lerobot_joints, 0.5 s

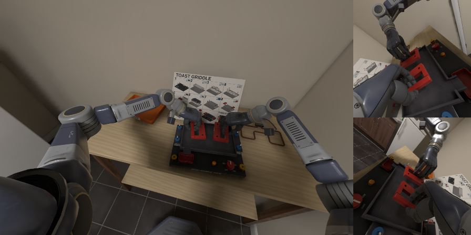R joints 39 65 -65 68 95 -80 -67, 555 -145 121, 6 11 -99, 7 99 11, 11, tips 16 32 124, 20 57 125, 4 58 126, -13 61 121, -28 53 110. L joints 32 78 -89 76 105 -52 -46, 544 25 121, 7 -10 -99, -18 98 -11, 11, tips 15 -32 124, 21 -57 125, 4 -58 125, -13 -60 121, -28 -54 109. Torso joints 624. Base. Camera 114 16 628, 69 15 -71, 21 -98 0
{"right_j1.pos": 39.3, "right_j2.pos": 64.9, "right_j3.pos": -65.3, "right_j4.pos": 67.5, "right_j5.pos": 95.5, "right_j6.pos": -80.2, "right_j7.pos": -67.4, "right_grip.pos": 12, "right_thumb_x.pos": 15.6, "right_thumb_y.pos": 31.6, "right_thumb_z.pos": 124.2, "right_index_x.pos": 20.4, "right_index_y.pos": 57.3, "right_index_z.pos": 125.2, "right_middle_x.pos": 4.3, "right_middle_y.pos": 58.1, "right_middle_z.pos": 125.8, "right_ring_x.pos": -12.8, "right_ring_y.pos": 60.8, "right_ring_z.pos": 121.1, "right_little_x.pos": -28.0, "right_little_y.pos": 53.0, "right_little_z.pos": 109.6, "left_j1.pos": 31.9, "left_j2.pos": 78.3, "left_j3.pos": -89.2, "left_j4.pos": 76.1, "left_j5.pos": 105.3, "left_j6.pos": -52.3, "left_j7.pos": -45.9, "left_grip.pos": 12, "left_thumb_x.pos": 15.3, "left_thumb_y.pos": -31.5, "left_thumb_z.pos": 123.7, "left_index_x.pos": 21.1, "left_index_y.pos": -57.4, "left_index_z.pos": 125.2, "left_middle_x.pos": 4.2, "left_middle_y.pos": -58.1, "left_middle_z.pos": 125.4, "left_ring_x.pos": -12.6, "left_ring_y.pos": -60.4, "left_ring_z.pos": 120.9, "left_little_x.pos": -27.8, "left_little_y.pos": -53.6, "left_little_z.pos": 109.4, "t1.pos": 624.3, "forward.pos": 0.0, "left.pos": 0.0, "turn_left.pos": 0.0}

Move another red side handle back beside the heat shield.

{"right_j1.pos": 39.6, "right_j2.pos": 71.3, "right_j3.pos": -62.0, "right_j4.pos": 47.7, "right_j5.pos": 100.6, "right_j6.pos": -91.9, "right_j7.pos": -87.1, "right_grip.pos": 0, "right_thumb_x.pos": 17.1, "right_thumb_y.pos": 48.2, "right_thumb_z.pos": 118.6, "right_index_x.pos": 20.0, "right_index_y.pos": 47.2, "right_index_z.pos": 121.3, "right_middle_x.pos": 4.7, "right_middle_y.pos": 51.5, "right_middle_z.pos": 122.9, "right_ring_x.pos": -12.8, "right_ring_y.pos": 61.4, "right_ring_z.pos": 121.1, "right_little_x.pos": -27.6, "right_little_y.pos": 53.2, "right_little_z.pos": 109.6, "left_j1.pos": 41.1, "left_j2.pos": 77.4, "left_j3.pos": -84.7, "left_j4.pos": 69.0, "left_j5.pos": 113.5, "left_j6.pos": -66.3, "left_j7.pos": -66.4, "left_grip.pos": 0, "left_thumb_x.pos": 16.6, "left_thumb_y.pos": -46.7, "left_thumb_z.pos": 119.0, "left_index_x.pos": 20.6, "left_index_y.pos": -48.8, "left_index_z.pos": 121.6, "left_middle_x.pos": 4.6, "left_middle_y.pos": -52.3, "left_middle_z.pos": 122.6, "left_ring_x.pos": -12.6, "left_ring_y.pos": -60.2, "left_ring_z.pos": 120.9, "left_little_x.pos": -27.7, "left_little_y.pos": -53.9, "left_little_z.pos": 109.3, "t1.pos": 623.3, "forward.pos": -0.1, "left.pos": 0.0, "turn_left.pos": 0.0}
